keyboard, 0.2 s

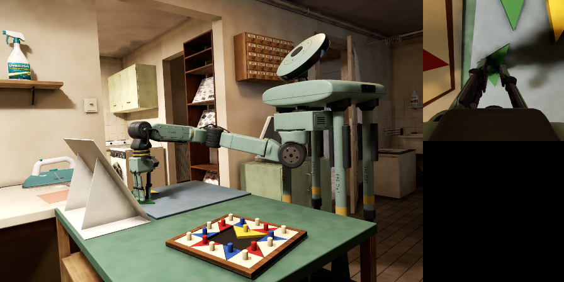R -268 258 1058, 0 100 0, 63 0 77, 24. Base. Camera 294, 0 6 100, 100 5 0

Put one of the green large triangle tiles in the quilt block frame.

> x24
